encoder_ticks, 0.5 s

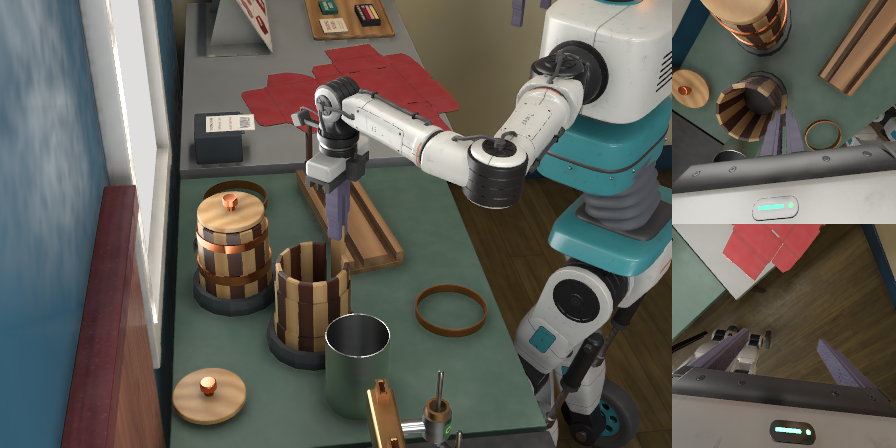R joints -17 131 24 114 -54 77 -146, 381 -318 321, 0 0 -100, 0 -100 0, 128. L joints 89 105 -86 112 91 -93 13, 291 530 202, 0 0 -100, 11 -99 0, 7. Torso joints 379. Base. Camera -516 1555 1130, 51 -64 -57, -78 -62 0
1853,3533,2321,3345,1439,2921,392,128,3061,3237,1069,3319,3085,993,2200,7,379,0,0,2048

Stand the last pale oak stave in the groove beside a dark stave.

1853,3533,2321,3345,1439,2921,392,128,3051,3234,1058,3295,3079,1012,2179,0,379,0,0,2048
